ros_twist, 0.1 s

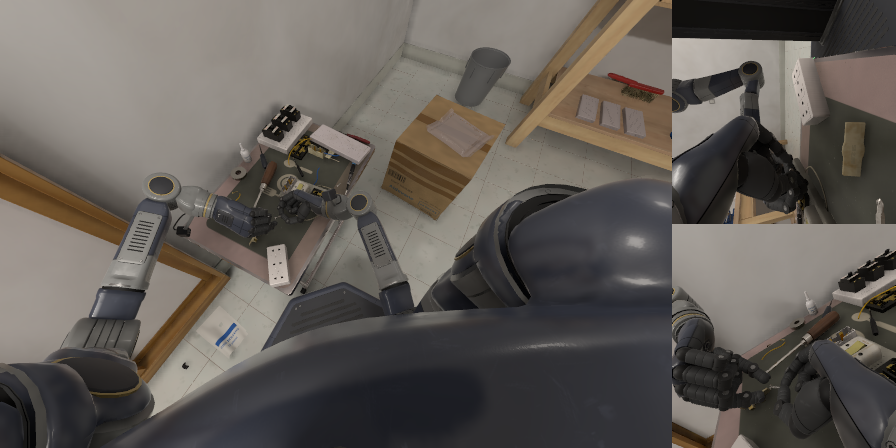R 420 40 519, -16 89 -42, 98 17 1, 0, tips 18 41 106, 19 54 108, 7 43 68, -10 41 60, -21 40 54. L 409 66 539, 25 -73 -64, 92 38 -7, 4, tips 15 -33 124, 16 -61 126, 7 -44 74, -10 -41 66, -21 -39 60. Camera 91 -18 1083, 42 -14 -90, -31 -95 0

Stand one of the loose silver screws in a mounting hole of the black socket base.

right_twist: {linear: {x: 0.000, y: 0.000, z: 0.000}, angular: {x: 0.00, y: 0.00, z: 0.00}}
right_gripper: {position: 0.000}
right_thumb: {thumb_x: 0.000, thumb_y: 0.000, thumb_z: 0.000}
right_index: {index_x: 0.000, index_y: 0.000, index_z: 0.000}
right_middle: {middle_x: 0.000, middle_y: 0.000, middle_z: 0.000}
right_ring: {ring_x: 0.000, ring_y: 0.000, ring_z: 0.000}
right_little: {little_x: 0.000, little_y: 0.000, little_z: 0.000}
left_twist: {linear: {x: 0.012, y: -0.015, z: -0.012}, angular: {x: -0.16, y: 0.04, z: -0.22}}
left_gripper: {position: 0.004}
left_thumb: {thumb_x: 0.000, thumb_y: 0.000, thumb_z: 0.000}
left_index: {index_x: 0.000, index_y: 0.000, index_z: 0.000}
left_middle: {middle_x: 0.000, middle_y: 0.000, middle_z: 0.000}
left_ring: {ring_x: 0.000, ring_y: 0.000, ring_z: 0.000}
left_little: {little_x: 0.000, little_y: 0.000, little_z: 0.000}
